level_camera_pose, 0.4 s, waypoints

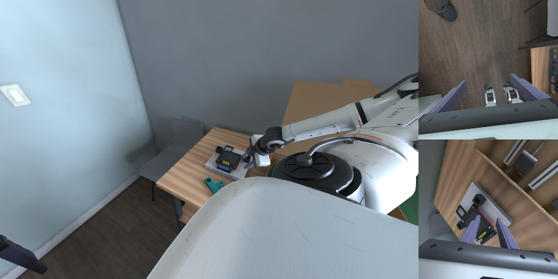R 183 485 514, -15 87 47, 4 48 -88, 47. L -402 399 33, 0 100 0, 50 0 87, 128. Base. Head -60 34. Camera 591, 0 57 82, 100 0 0
R546621378485587547504548412047 L399600258500600500550500587128 B500500500 E500500

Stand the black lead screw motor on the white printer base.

R558621379463586535468524408047 E501500
